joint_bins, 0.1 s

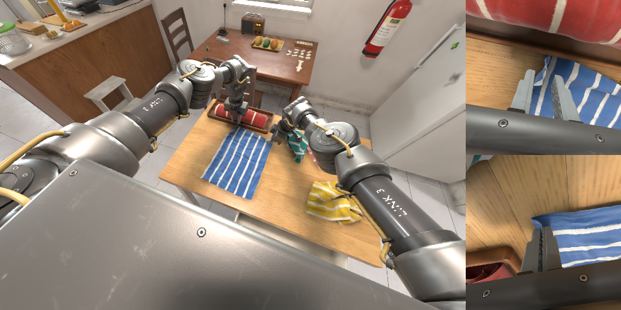R joints 75 -17 -131 17 -44 38 56, 653 29 867, 3 31 -95, -100 0 -3, 2. L joints 82 7 -110 29 -70 12 -64, 686 235 914, 5 0 -100, -1 -100 0, 24. Torso joints 838. Base. Camera 115 27 1519, 50 20 -84, 37 -93 0

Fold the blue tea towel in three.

128 128 128 128 128 128 129 0 125 126 125 123 131 131 127 55 128 128 128 128
